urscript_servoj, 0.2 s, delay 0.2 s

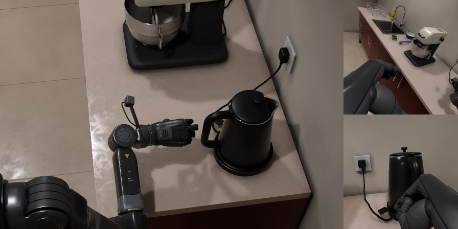R joints -5 31 13 111 -44 -84 112, 367 -611 111, 53 -63 -57, -42 -78 47, 0, tips 21 44 80, 18 48 124, 6 44 74, -10 40 66, -22 39 60. L joints 65 33 -29 121 80 -81 78, 387 24 385, -21 -77 -60, -97 24 2, 96, tips 15 12 123, 21 -106 124, 4 -106 125, -13 -107 122, -28 -104 102. Torso joints 388. Camera -610 -364 1445, 60 -12 -79, -15 -99 3
servoj([-0.0890, 0.5472, 0.2237, 1.9298, -0.7624, -1.4719, 1.9633]) # right
rq_move(255) # right
set_thumb([0.021, 0.044, 0.080]) # right
set_index([0.018, 0.048, 0.124]) # right
set_middle([0.006, 0.044, 0.074]) # right
set_ring([-0.010, 0.040, 0.066]) # right
set_little([-0.022, 0.039, 0.060]) # right
servoj([1.1420, 0.5798, -0.5018, 2.1158, 1.3906, -1.4176, 1.3582]) # left
rq_move(0) # left
set_thumb([0.015, 0.012, 0.123]) # left
set_index([0.021, -0.106, 0.124]) # left
set_middle([0.004, -0.106, 0.125]) # left
set_ring([-0.013, -0.107, 0.122]) # left
set_little([-0.028, -0.104, 0.102]) # left
set_torso([0.388])

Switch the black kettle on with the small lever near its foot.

servoj([0.2621, 0.5602, 0.0629, 1.5423, -0.8901, -1.6085, 1.8054]) # right
rq_move(254) # right
set_index([0.017, 0.048, 0.124]) # right
set_middle([0.006, 0.043, 0.075]) # right
set_ring([-0.010, 0.039, 0.066]) # right
